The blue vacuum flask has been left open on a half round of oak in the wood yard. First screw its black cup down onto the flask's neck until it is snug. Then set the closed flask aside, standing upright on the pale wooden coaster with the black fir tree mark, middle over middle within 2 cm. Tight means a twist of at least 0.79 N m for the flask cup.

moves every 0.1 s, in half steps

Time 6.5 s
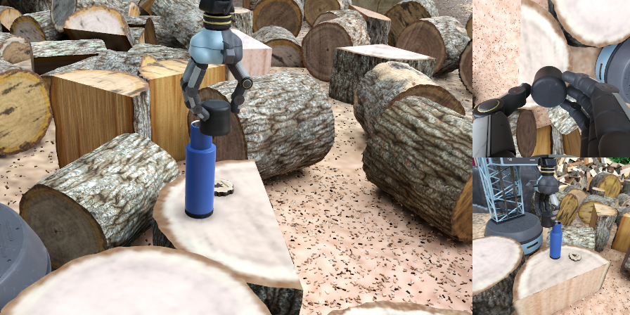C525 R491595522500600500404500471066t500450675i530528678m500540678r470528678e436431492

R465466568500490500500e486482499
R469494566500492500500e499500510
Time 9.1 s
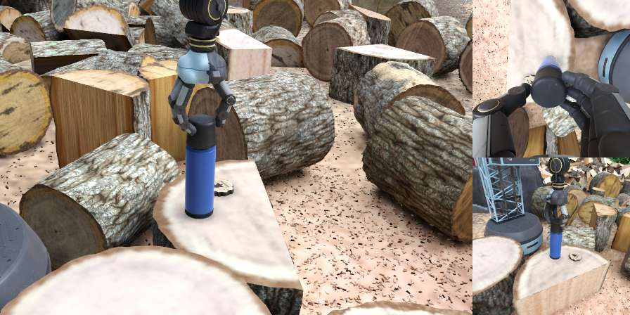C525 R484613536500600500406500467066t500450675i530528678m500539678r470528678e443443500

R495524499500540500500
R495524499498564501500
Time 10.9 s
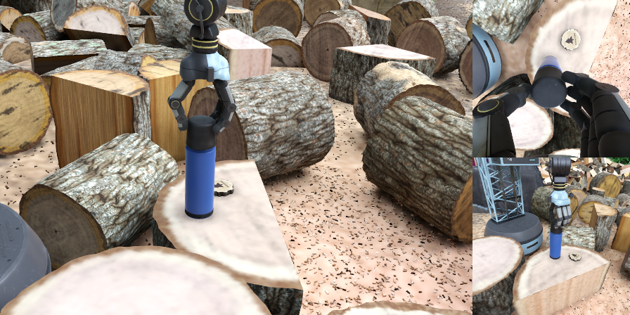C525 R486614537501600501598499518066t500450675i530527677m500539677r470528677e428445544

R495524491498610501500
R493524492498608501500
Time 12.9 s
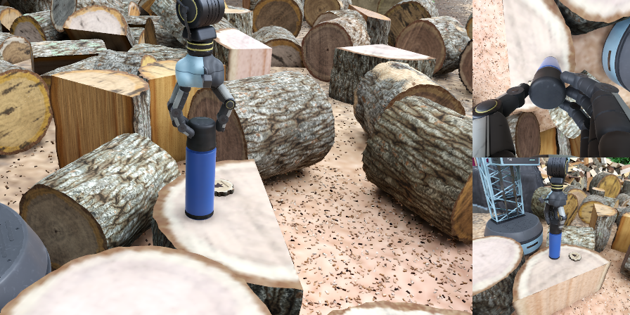C525 R483615536502600500401502484066t500448675i530525676m500537676r470525677e409469580

R489550502500528507500
R490550503500518507500
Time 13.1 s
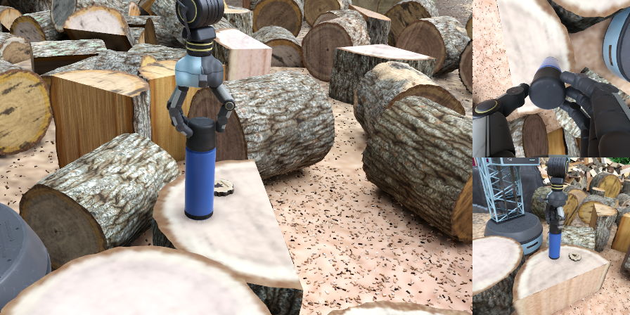C525 R483615536501600499400501492066t500448675i530525676m500537676r470525676e409469580

R492550502
hold
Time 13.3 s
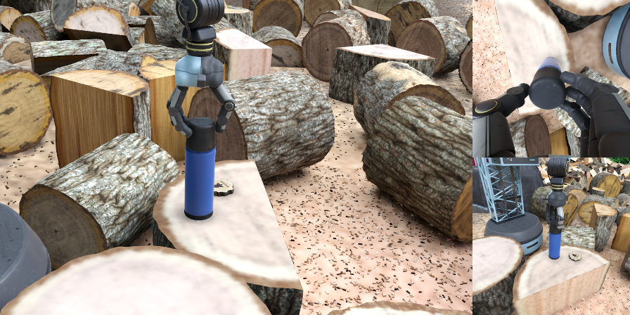C525 R483616536501600499400501494066t500448675i530525676m500537676r470525676e408469581

hold
R493534500501504506500
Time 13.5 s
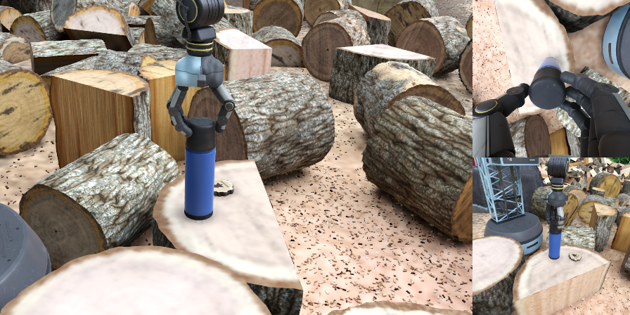C525 R483615536501600499400501494066t500448675i530525676m500537676r470525677e408469581

R495518499502500503500
R497506499
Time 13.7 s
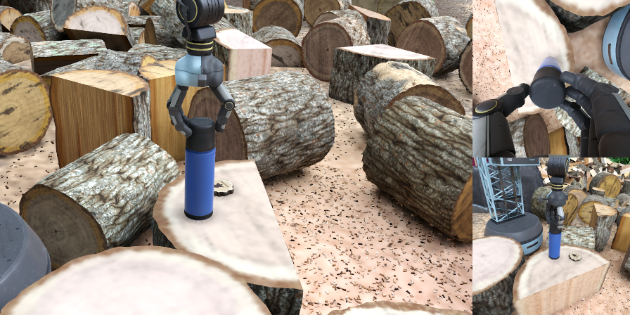C525 R483615536501600500400501492066t500448675i530526677m500538677r470526677e409468580

R500494500
R502484503e504482491
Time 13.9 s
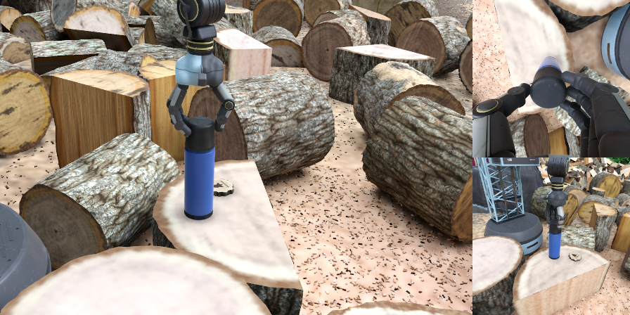C525 R483614536500600499400500493066t500450675i530527678m500539678r470527678e409468580

R504472507e505460481
R509462520502498499500e496458486
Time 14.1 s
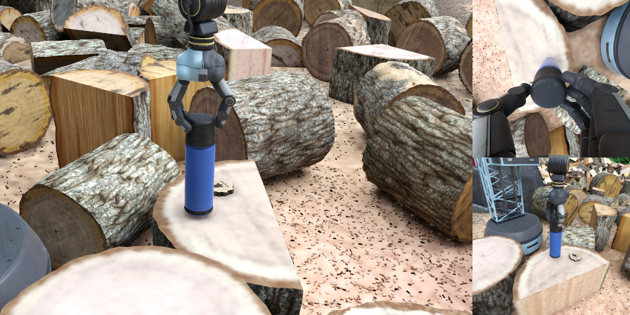C525 R484611537500600500400500494066t500450675i530527678m500539678r470527678e409464578

R515458538502492499500e486468496
R522462559500486500500e487474498
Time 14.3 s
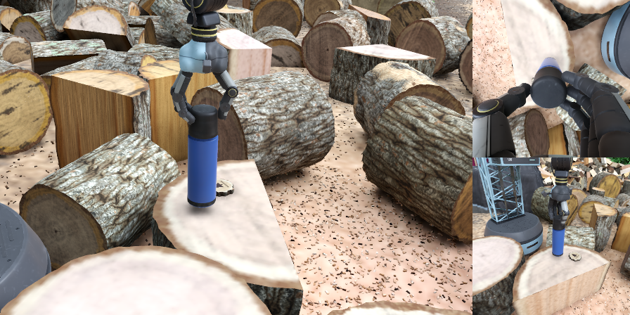C525 R485607541500600500401500490066t500450675i530527678m500539678r470527678e408461578

R530468573500484500500e491478496
R533482581500482500500e498488497
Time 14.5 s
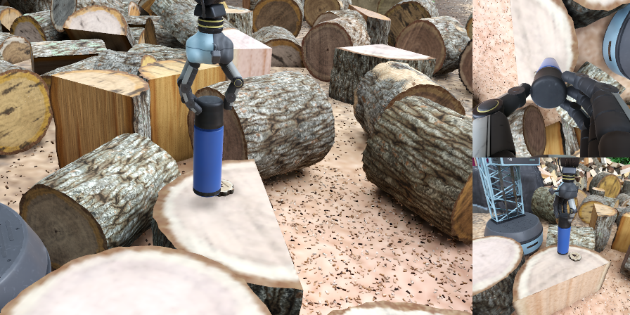C525 R489604549500600500401500484066t500450675i530527678m500539678r470527678e407458577

R532492583500480500500e499504503
R529500574500484500500e504510502
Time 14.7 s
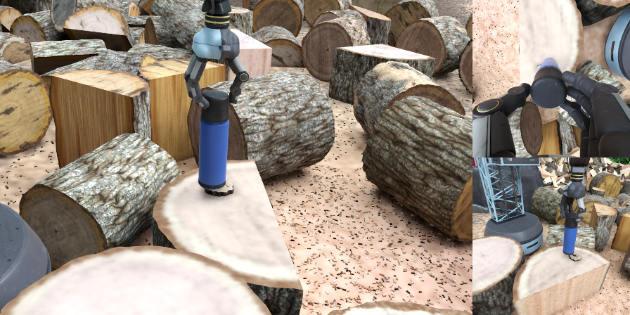C525 R492604558500600499403499476066t500450675i530527678m500539678r470527678e406459578

R523506560502488499500e507514500
R519510545e506516503
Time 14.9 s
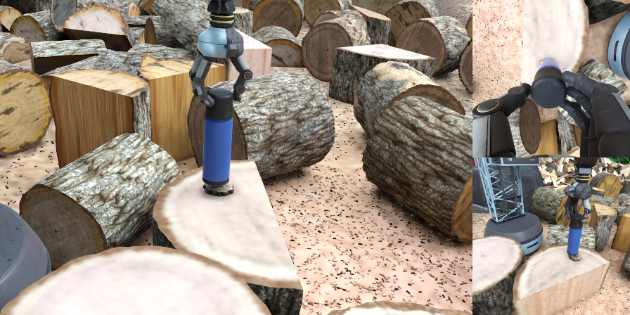C525 R494605564500600500404500473066t500450675i530527678m500539678r470527678e407460578

R514512533e505516504
R508512521
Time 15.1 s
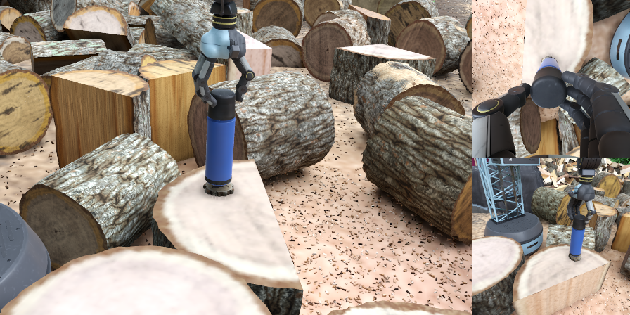C525 R496606567500600500404500473066t500450675i530527678m500539678r470527678e407462579

R503508510
Ri500485495r500486495
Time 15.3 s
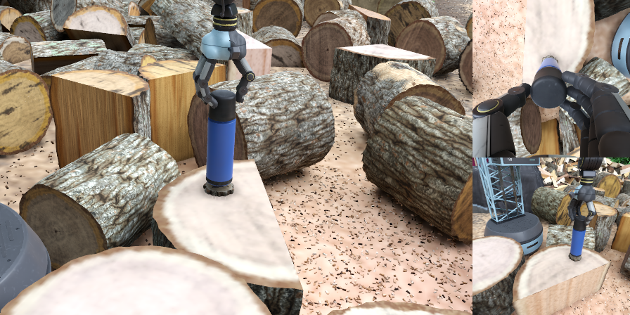C525 R496607568500600500404500473066t500450675i530527678m500539678r470527678e408463579

hold
hold
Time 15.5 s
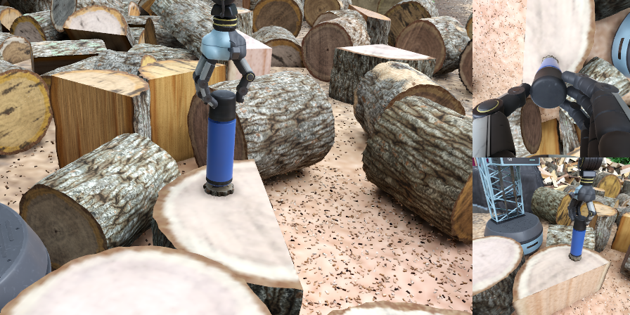C525 R496607568500600500404500473066t500450675i530527678m500539678r470527678e408463579

R500498500500498500500
hold
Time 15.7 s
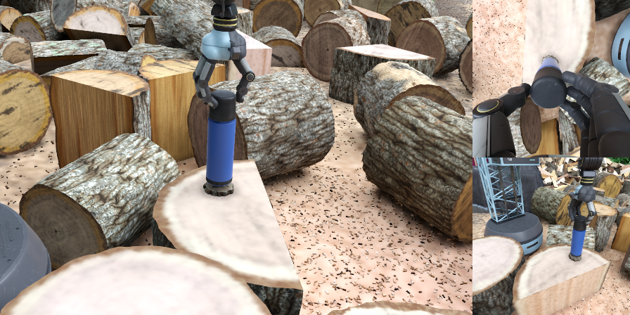C525 R496607568500600500404500472066t500450675i530527678m500539678r470527678e408463579

R500500500
R499506498
